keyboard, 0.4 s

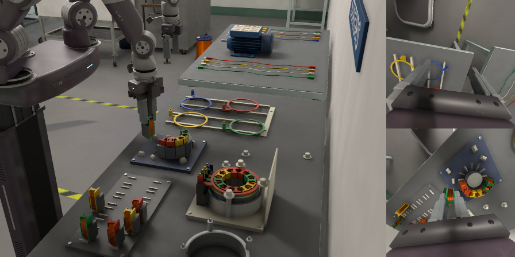R -139 531 1107, -1 100 -1, 71 1 70, 21. L -93 498 1669, 0 100 0, 30 0 95, 94. Base. Camera 687, 0 46 89, 100 1 0

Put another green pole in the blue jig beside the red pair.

R> d12 f10 w36 e13 x10
